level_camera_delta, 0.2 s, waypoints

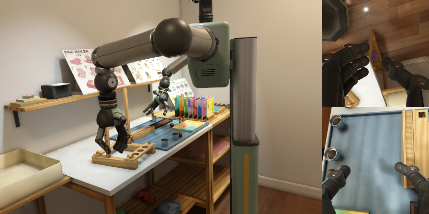R -42 409 1676, -23 77 -60, -88 10 47, 70, tips 0 -50 145, 23 98 133, 0 38 147, -23 101 131. L -186 324 852, 0 100 1, -82 0 -58, 18, tips 0 19 145, 23 -18 147, 0 -17 146, -23 -18 147. Base. Camera 560, -1 21 98, 100 6 0

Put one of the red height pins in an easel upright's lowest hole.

R535506548522500488481t500509500i500504496m500488500r500502499 L500500500500500500501t500499500i500500500m500500500r500500500 B500500500
